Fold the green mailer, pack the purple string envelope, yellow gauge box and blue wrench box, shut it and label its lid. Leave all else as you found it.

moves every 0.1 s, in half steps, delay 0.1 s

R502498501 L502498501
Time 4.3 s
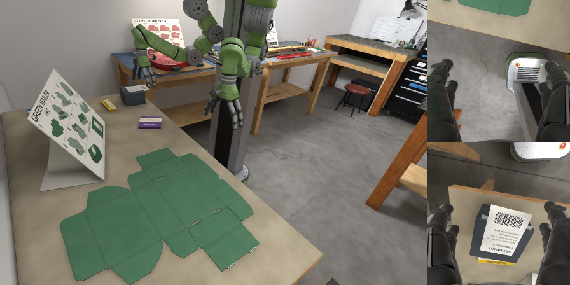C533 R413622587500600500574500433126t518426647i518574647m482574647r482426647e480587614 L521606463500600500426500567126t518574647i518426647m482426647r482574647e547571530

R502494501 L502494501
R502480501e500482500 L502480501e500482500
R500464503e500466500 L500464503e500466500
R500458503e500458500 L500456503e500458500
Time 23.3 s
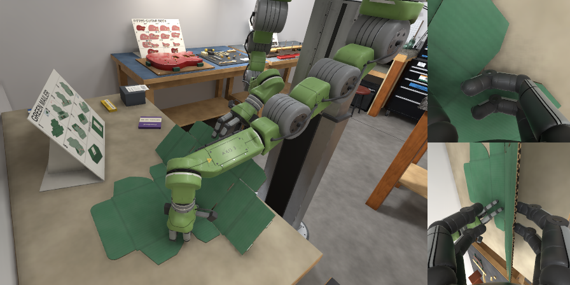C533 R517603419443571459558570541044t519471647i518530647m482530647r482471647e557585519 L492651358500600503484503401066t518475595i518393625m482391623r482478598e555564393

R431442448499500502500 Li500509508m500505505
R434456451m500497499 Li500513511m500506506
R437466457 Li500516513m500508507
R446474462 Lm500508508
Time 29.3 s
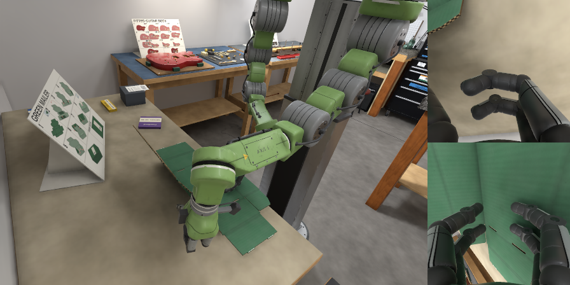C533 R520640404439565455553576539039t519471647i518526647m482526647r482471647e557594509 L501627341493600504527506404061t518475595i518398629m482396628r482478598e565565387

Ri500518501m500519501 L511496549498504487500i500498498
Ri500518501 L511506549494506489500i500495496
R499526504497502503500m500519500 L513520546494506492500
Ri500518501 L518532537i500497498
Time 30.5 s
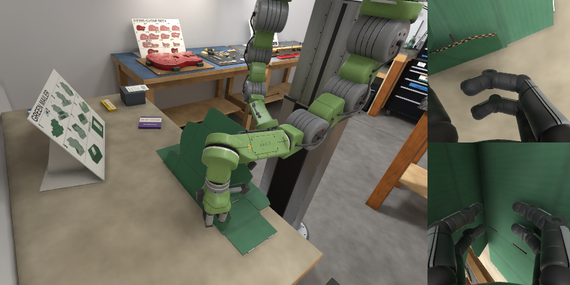C533 R520639404439565455552576538041t519471647i518528647m482527647r482471647e557594509 L514637362500600501524501403067t518475595i518392624m482396628r482478598e577579403

L520520514i500501501
Rm500520500 L512512508i500501500
Li500499499
Ri500519500m500521500
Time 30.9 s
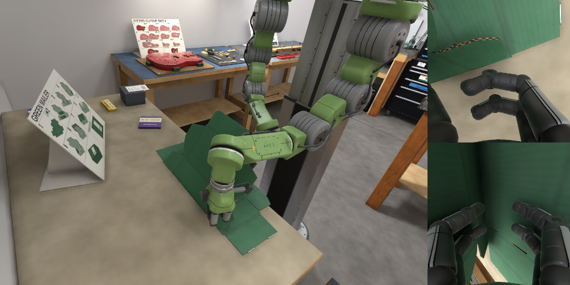C533 R520639404439565455552576538040t519472647i518528647m482528647r482471647e557594509 L515638364500600502525502403066t518475595i518393625m482396628r482478598e580581405

L504510501
L495502496i500500499
Rt499498500 L479490485
Ri500520501 L465486473
L458488463i500498498
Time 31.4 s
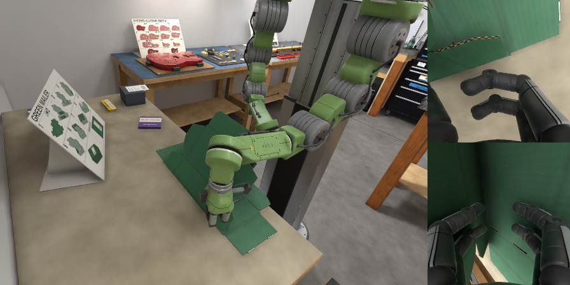C533 R520639404439565455552576538041t519471647i518528646m482528647r482471647e557594509 L514638362501600502525502403066t518475595i518393625m482396628r482478598e577579403

Rt500501500m500521501 L460494455
L465500446496500502500i500497497
L482502432497496503500i500500499
L506504413499492502500
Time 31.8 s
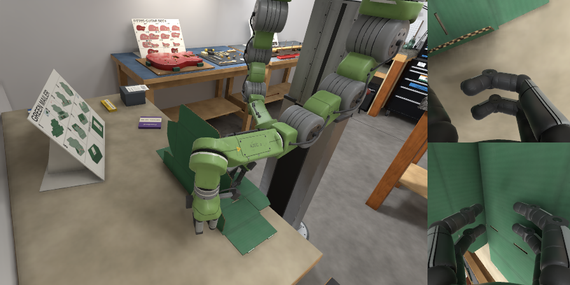C533 R520639404439565455552576538042t518471647i518529647m482529647r482471647e557594509 L505637352501600500524500403067t518475595i518392624m482396628r482478598e567571394

L531502403499490502500i500503502
L550500405499490502500
L563496414499490502500i500499499
Ri500518501 L572494422499490502500i500498499e536506468
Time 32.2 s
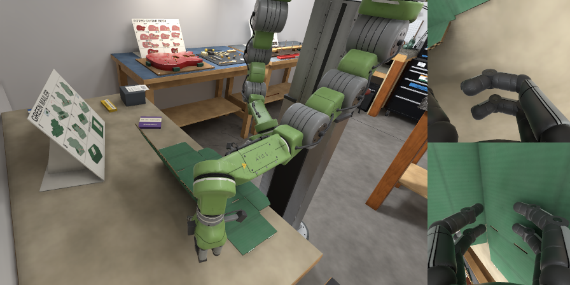C533 R520639404439565455552576538042t518471647i518529647m482529647r482471647e557594509 L510637336501600501530500405061t518475595i518398629m482396628r482478598e567567386

Re499498504 L561494442499492502500i500499499e530512478
Rm500520500 L532498472
hold
hold
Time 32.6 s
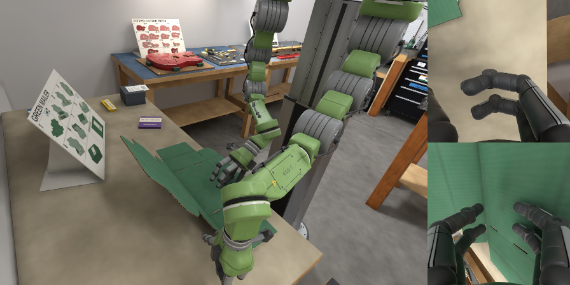C533 R520639404439565455552576538042t518471647i518529647m482529647r482471647e557594509 L521636324499600500535501406062t518475595i518397628m482396628r482478598e573568381

hold
hold
L501500498
L500502497
hold
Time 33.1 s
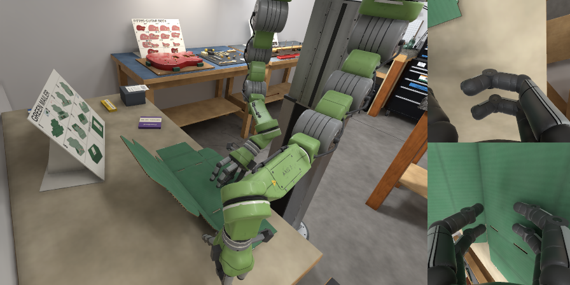C533 R520639404439565455552576538042t518471647i518529647m482529647r482471647e557594509 L521636324500600500535500406061t518475595i518398629m482396628r482478598e573568381

Rm500519500
Ri500517501
hold
R503522508 L507500501500498500500
R513490519 L541500520500490500500
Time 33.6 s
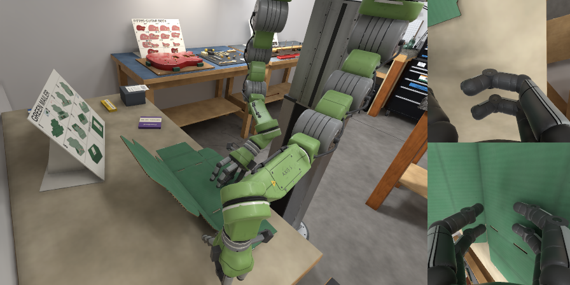C533 R520639404439565455552576539042t518471647i518529647m482529647r482471647e557594509 L521636324500600500536500407061t518475595i518398629m482396628r482478598e572568381

R527458536499502502500 L578502544500482500500
R538454567500502500500 L600500562501480498500
R542468592500502497500i500496500m500496500 L593498572501480498500
R539484605504500495500i500487499m500486500 L558506589501480498500
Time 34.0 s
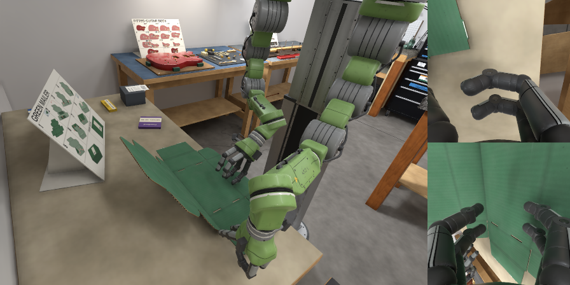C533 R527632416439566456554575539057t518471647i518544648m482546647r482471647e555591520 L539636334499600500548500412061t518475595i518398629m482396628r482478598e588581394

R538494604505500494500i500486499m500484500 L521516608501482498500
R550516586508500491500i500490499 L494520614501486498500
R560542565509500487500 L481522611501488498500
R542572537 L464522603
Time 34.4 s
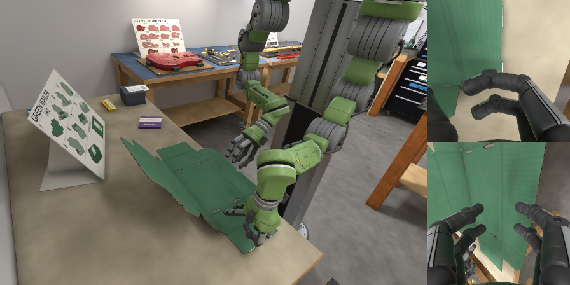C533 R536634433443571458558570542043t518471647i518530647m482531647r482471647e551588532 L541639354500600499556499417061t518475595i518398629m482396628r482478598e594585406

R515590510501502498500 L446520599
R489562491500502503500 L438518597
R476524482497500503500 L436518596
R470504480497498503500 L435526594
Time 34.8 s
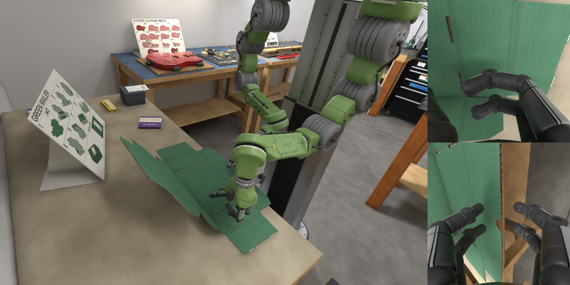C533 R536648433443572460558570542042t518471647i518529647m482530647r482471647e550590531 L528643377501600499558499419061t518475595i518398629m482396628r482478598e594587416

R472500481497498503500 L440532585
R482498487 L464528554
R495500496499500502500 L491522516
L505520497
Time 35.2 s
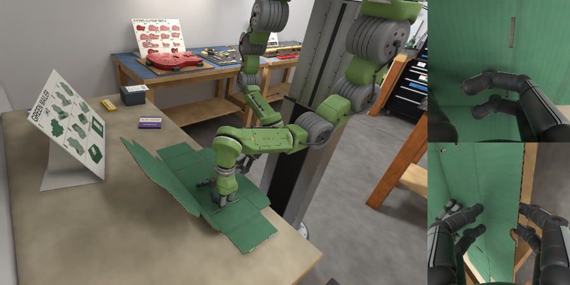C533 R532648431443571458557571541042t518471647i518529647m482530647r482471647e552591531 L520649388501600499558499419061t518475595i518398629m482396628r482478598e591587418

L508520494i500501501
L509524492i500504504m500500499
R500498500 L511526494i500506506
R498484499 L508522497i500506506m500503502
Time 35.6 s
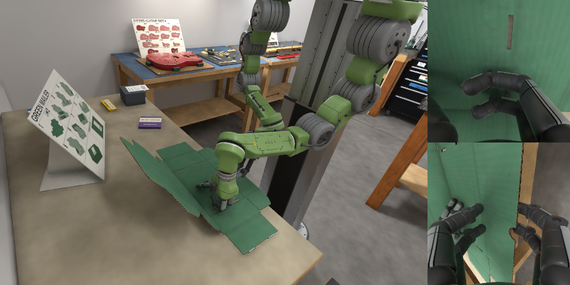C533 R533648431442570458557571541042t518471647i518529647m482530647r482471647e552591531 L520651387498600502558503418066t518475595i518393624m482392624r482478598e591588418

R497470497 Lm500506506
R497460497 Li500511511m500510509
R497456497
R494454495m500499499
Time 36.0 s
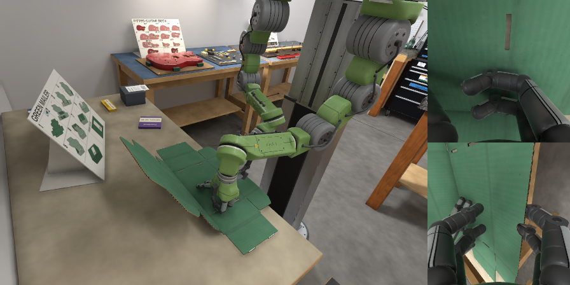C533 R532641430442570458557571541043t518471647i518530647m482530647r482471647e552590531 L520652387497600504557505418067t518475595i518392624m482392623r482478598e592588417

R489456491
R485456487i500496499m500495499 Li500500501m500507507
R480460483i500494499m500493499 Li500499499m500510509
R473464479i500492498m500492498 Li500501501m500513511
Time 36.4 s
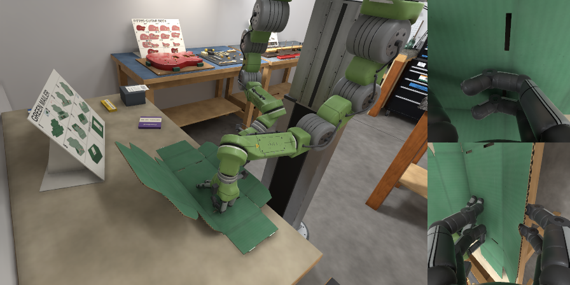C533 R529632428443571458557571541047t518471647i518534647m482534647r482471647e554589530 L520651387496600504558506419070t518475595i518389621m482392623r482478598e592588417

R468470475i500491498m500491498 Li500505505m500516514
R465478473i500490498m500490498 Li500508508m500516514
R465486473 Li500511511m500516514
R467488474i500491499m500490499
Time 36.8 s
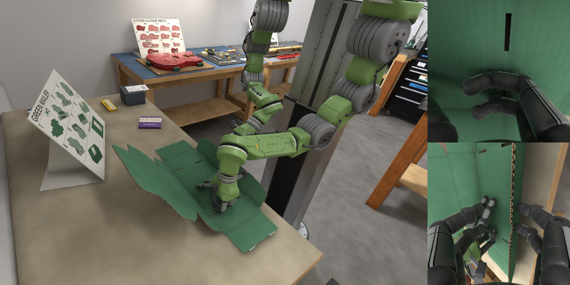C533 R524628425443571459557571541044t518471647i518532647m482532646r482471647e556589528 L520651387496600504558506419068t518475595i518391622m482393625r482478598e592588417

R468492475i500491499
R468498475m500491499
R468506475 Li500503503m500503503
R470512477i500495499m500494499 Li500502502m500502501
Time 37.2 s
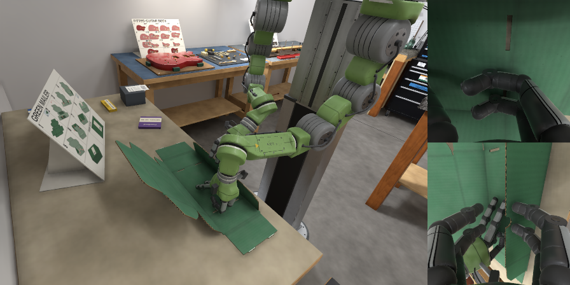C533 R517627419443571458557571541039t518471647i518526646m482526646r482471647e558590522 L520651387496600503558505419066t518475595i518393624m482393625r482478598e592588417

R471516478i500497499 Li500501501m500501500
R474520481m500497500 Li500504503m500503503
R476522485i500503501m500498500 Li500506506m500509508
R485514490i500505501m500499500 Li500510509m500512511
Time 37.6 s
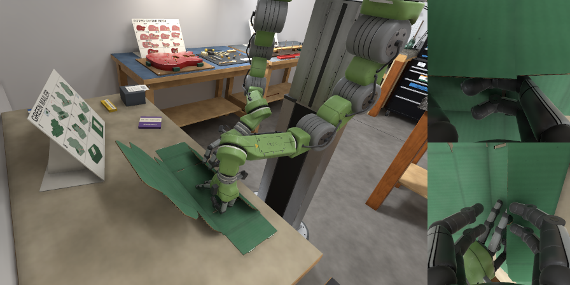C533 R512630416443571458557571541036t518471647i518523645m482525645r482471647e558591518 L520652387496600503559505419067t518475595i518392623m482392624r482478598e592588417

R490508494i500506501m500500501
Ri500507501m500500501
R493508496i500507502m500501501
R496508499t500503500i500501502r500503500
R506498508t500505500i500498501m500501501r500505500
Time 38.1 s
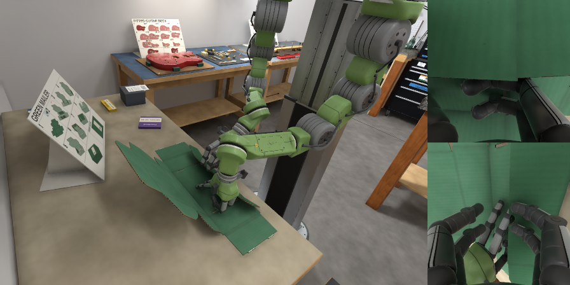C533 R511630415443571458557571541038t518471647i518525645m482527645r482471647e558591517 L520651387496600503559505419066t518475595i518393625m482393625r482478598e592588417

R521490518501502498500t500505500i500497501m500502501
R533488526509502489500t500501500i500501501m500501501r500501500
R537492527517500477500t500508497i500489497m500487497r500512496
R533502523522500471500t500510497i500487496m500483496r500515496
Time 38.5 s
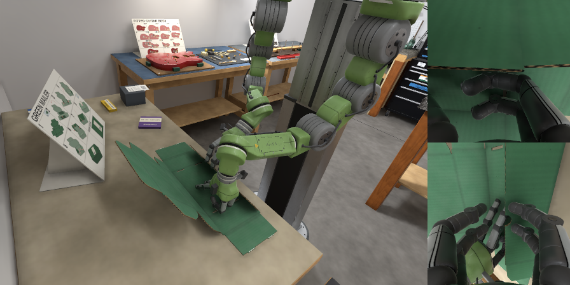C533 R515628418445573460559568543030t518476647i518522646m482527646r482476646e558590519 L520652387496600504558505419066t518475595i518393625m482393625r482478598e592588417

R526510519523500470500t500510497i500486496m500484496r500515496
R522514514522500469500t500496502i500506502m500505502r500494502
R520520514522500469500i500512504r500490504
R520528514525500468500i500515504
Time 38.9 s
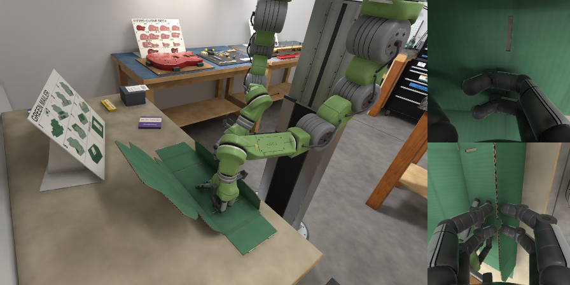C533 R522630423462588472572548551011t518485644i518512643m482513643r482488643e558588515 L520651387496600504558505419066t518475595i518393625m482393625r482478598e592588417

R518532513522500471500i500507502
R513522509514500480500i500501500
Ri500497500r500499500
R503502500i500497499
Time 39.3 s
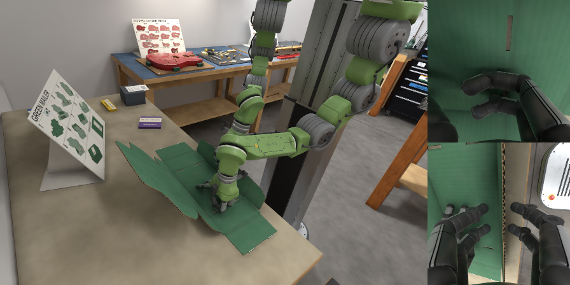C533 R525636426479597485579526556031t518478646i518525647m482522646r482479647e557587509 L520652387496600504558505419066t518475595i518393625m482393625r482478598e592588417

hold
Rt500502501i500496500m500498501r500503500
Rt500505500i500495500m500496500r500506500
Ri500495500
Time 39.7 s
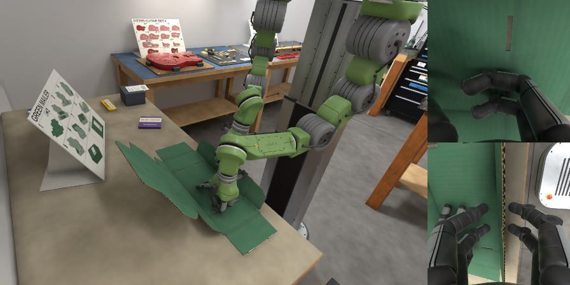C533 R526636426480597485579525557027t518479647i518521647m482522646r482479647e557587508 L520651387496600504558505419066t518475595i518393625m482393625r482478598e592588417

Rt500506500i500495500m500495500r500506500
Rt500505500i500495500m500495500r500506500
Rt500505500i500495500r500506500
Rt501505500i500495500m500495500r500506500
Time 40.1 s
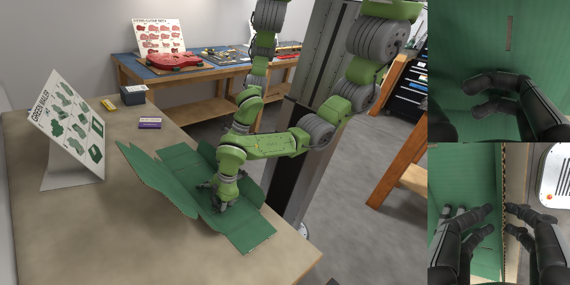C533 R526636426480597485579525556012t518486647i518515647m482516647r482487647e557587508 L520651387496600504558505419066t518475595i518393625m482393625r482478598e592588417

Rt501505500i500495500m500495500r500506500
Rt500505500i500495500m500495500r500506500
Rt500505500i500499500m500495500r500505500
R500500500499500502500t500504500m500495500
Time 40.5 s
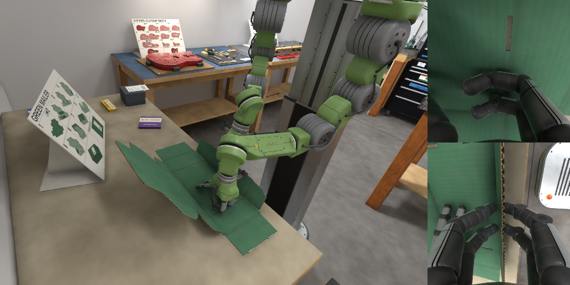C533 R526636426480597485579525556003t519492647i518511647m482511647r482493647e557587508 L520651387496600504558505419066t518475595i518393625m482393625r482478598e592588417

R502506501495500506500t500506497i500489495m500491496r500510495
R503510503495500509500t500517489i500470483m500473484r500527483
R497508500503500497500t500527481i500458470m500459470r500540469
R490506494512500484500t500530478i500456466m500457466r500542464
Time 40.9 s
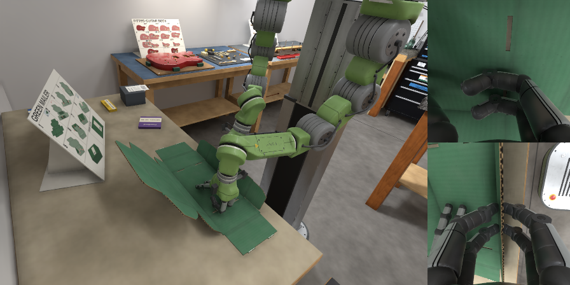C533 R526636426477596483578529556000t519495646i518509646m482509646r482495646e557588511 L520651387496600504558505419066t518475595i518393625m482393625r482478598e592588417

R485506490518500476500t500529480i500457467m500458467r500541466
R484506488519500474500t500528480e478480439 Le497504503
R484508488519500474500r500540467
R485510490518500476500
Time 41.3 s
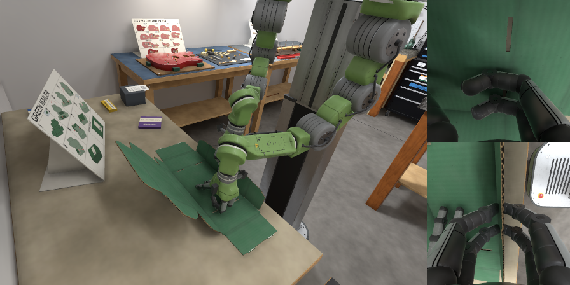C533 R524636424493600494581509558000t519496645i518508646m482509646r482497645e553584498 L520651387496600503559505419066t518475595i518393625m482393625r482478598e592588417

R490510494513500485500
R494510498505500494500
hold
hold
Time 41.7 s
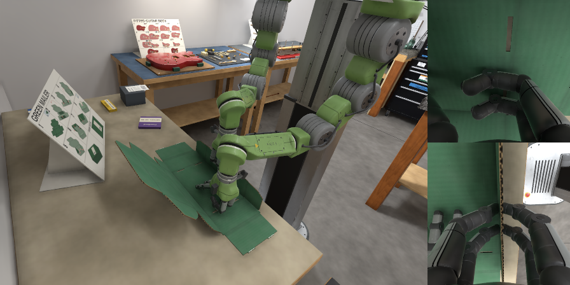C533 R523636423502600501581498558000t519496645i518508646m482508645r482497645e551582493 L520651387496600504559505419066t518475595i518393625m482393625r482478598e592588417

L512470495
L520430486492500491500
L538422462i500500501m500499499
R502510501 L563442438i500497498
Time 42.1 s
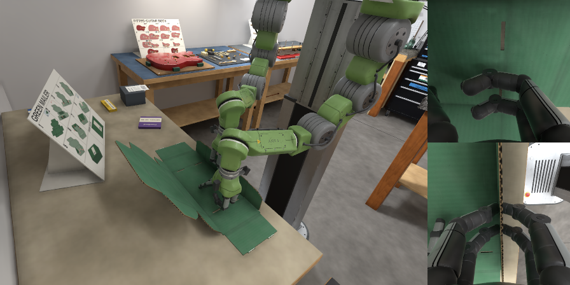C533 R523636423502600501581497558000t519496645i518508646m482508645r482497645e551582493 L523642385498600501559502419059t518475595i518400631m482402633r482478598e594586417

L577458426
L576462423
L579464423
L581466424e517498483
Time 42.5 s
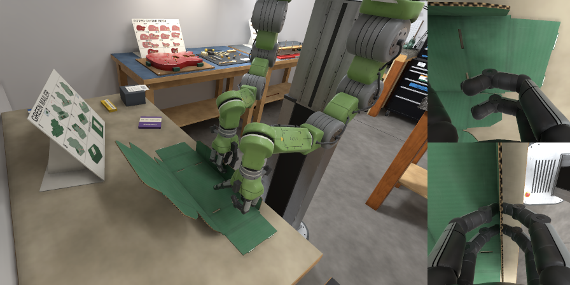C533 R523636423502600501581498558000t519496645i518508646m482508645r482497645e551582493 L538633370499600501559501419062t518475595i518396628m482397628r482478598e599584415

L585474425
L583484431
L553492456
hold
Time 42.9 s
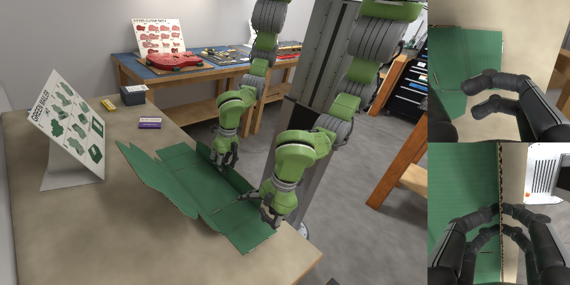C533 R523636423502600501581498558000t519496645i518508646m482508645r482497645e551583493 L553629356499600501559501419062t518475595i518396628m482397628r482478598e602584413

L503498497
Rt500527481r500540468
L500500500
hold
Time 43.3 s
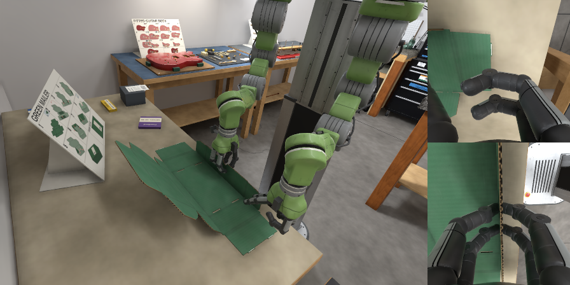C533 R523636423502600501581498558000t519496645i518508646m482508645r482497645e551583493 L556628354500600500559500419062t518475595i518396628m482397628r482478598e602584412

L500498500
R500512503e500494503 L500490500e500492500
Re500488503 L500482500e500482500
Re502484504 L500474500e500474500
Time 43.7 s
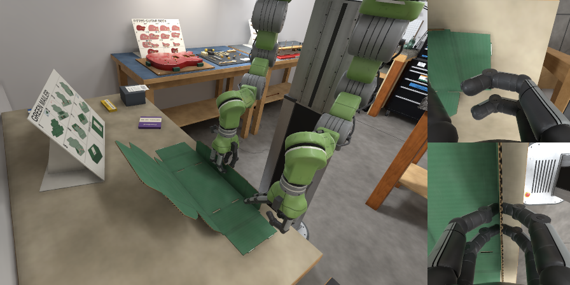C533 R523636423502600501581498558000t519496645i518508646m482508645r482497645e551582493 L556627354500600500559500419062t518475595i518396628m482397628r482478598e602584412

Re502482504 L502468501e500470500
Re500482503 L502464501e500466500
Re500482503 L500464500e498466499
Re502482504 L500464500e498466499
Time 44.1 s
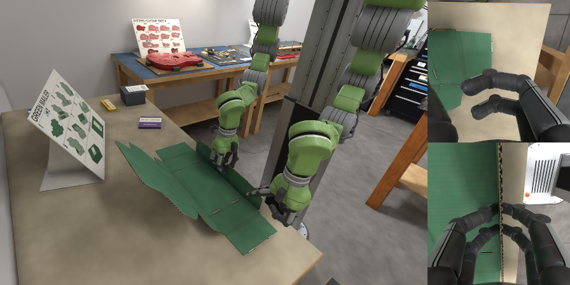C533 R523636423502600502581498558000t519496645i518508646m482508645r482497645e551578493 L556620354500600500559500419062t518475595i518396628m482397628r482478598e602577412

Re502482504 L499468502e500468500
R500510503e500484503 L499476502e499472502
Re500486503 L500484500e500480503
Re500492503 Le502490501
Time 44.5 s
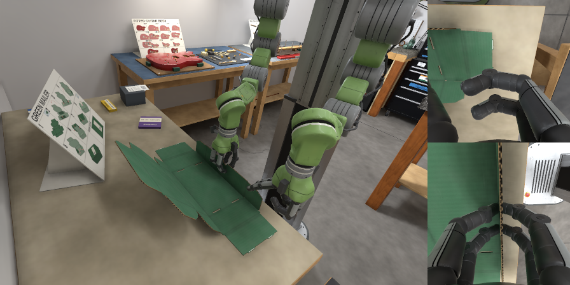C533 R523636423502600502581498558000t519496645i518508646m482508645r482496645e551572493 L556614354500600500559500419062t518475595i518396628m482397628r482478598e602570412

hold
hold
R499510502
R490508494495500506500
R479504485491500511500
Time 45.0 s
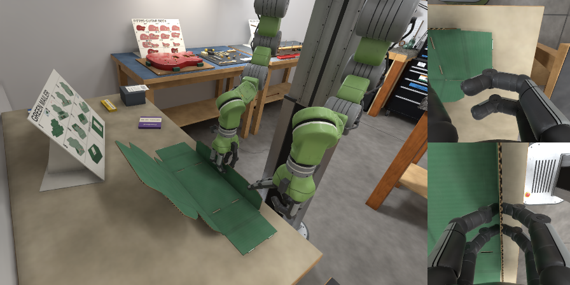C533 R522636423502600501581498558000t519496645i518508646m482508645r482497645e551572494 L556614354500600500559500419062t518475595i518396628m482397628r482478598e602570412

R473502482490500515500
R472500481490500515500
R472498481487500515500
R473496482488500514500
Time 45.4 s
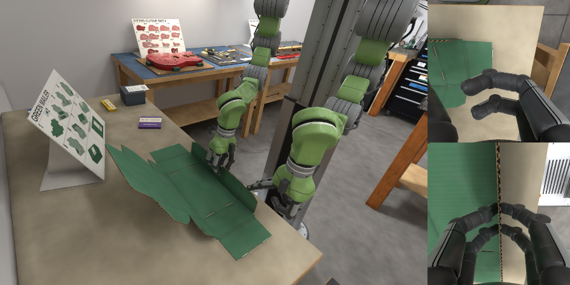C533 R517636419493600495581509558000t519496645i518508645m482508645r482496645e551573494 L556614354500600500559500419062t518475595i518396628m482397628r482478598e602570412

R481500489497500503500
R488504492507500492500
R491508495510500485500
R493508496512500484500
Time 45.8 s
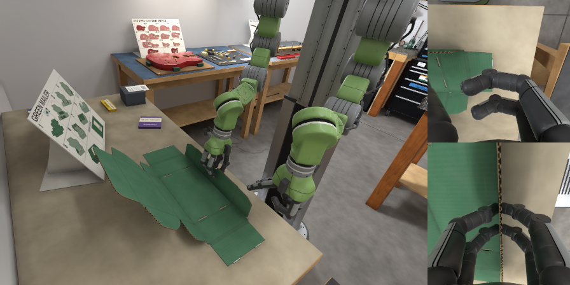C533 R513636416490599493581512558000t519496645i518508645m482508645r482496646e550573491 L556614354500600500559500419062t518475595i518396628m482397628r482478598e602569412

R493510496513500482500
R493512496512500484500t499527482i500457467m500458467
R496512499509500489500
R499510502504500495500
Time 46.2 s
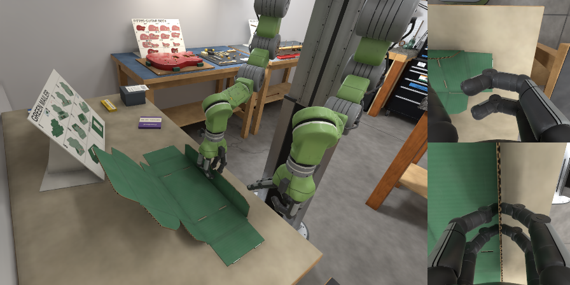C533 R511636415502600501581498558000t518496645i518508645m482508645r482496645e544570483 L556614354500600500559500419062t518475595i518396628m482397628r482478598e602569412

hold
hold
L506544490
L515588479
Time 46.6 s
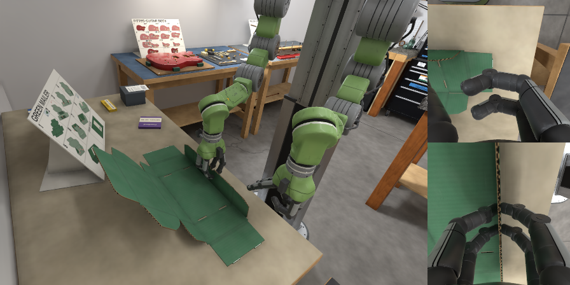C533 R511636415504600503581495558000t518496645i518508645m482508645r482496645e543569481 L556614354500600500559500419062t518475595i518396628m482397628r482478598e602571412

L527602487
R503510503 L537594506
L545592531
L543584548
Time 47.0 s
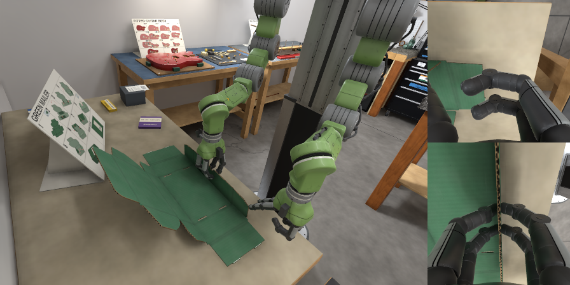C533 R511636415504600503581495558000t518496645i518508645m482508645r482496645e543569482 L560633352501600501559500419062t518475595i518396628m482397628r482478598e605576414

L513560553501500498500
L478536547
L456518520
L450508494497500503500
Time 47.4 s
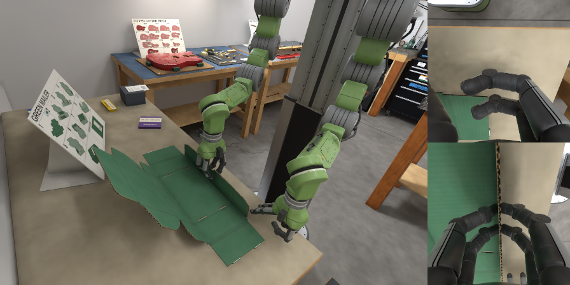C533 R511636415504600503581495558000t518496645i518508645m482508645r482496645e543569481 L562647362501600501559500419062t518475595i518397628m482397628r482478598e609580421

L443500477
L439498479499500502500
L435498489
L433498501m500499499
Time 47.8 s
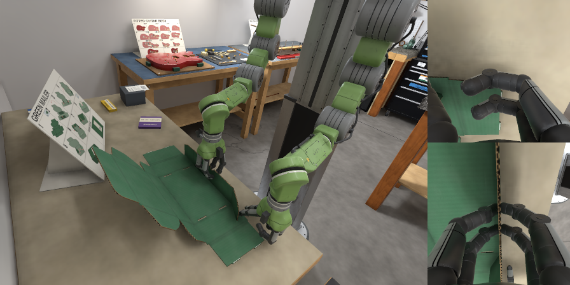C533 R511636415504600503581495558000t518496645i518508645m482508645r482496645e543569482 L550647358501600500558500419062t518475595i518397628m482397629r482478598e601578414

L432498505m500498498
L431498507
L434498509m500497497
L440498517m500496496
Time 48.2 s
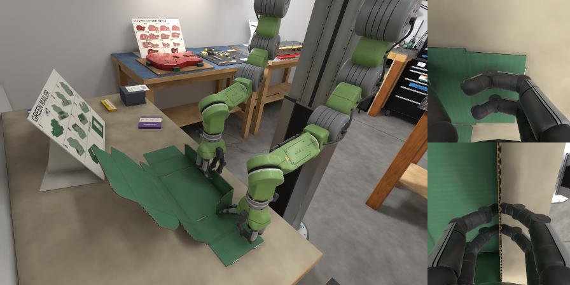C533 R511636415504600503581495558000t518496645i518508645m482508645r482496645e543569482 L538647359501600500559500419062t518475595i518397628m482397629r482478598e594577410

L457500537i500497496m500499499
L474500554i500497497m500501501
L496498566i500498497m500502502
L512498563i500497497m500502502
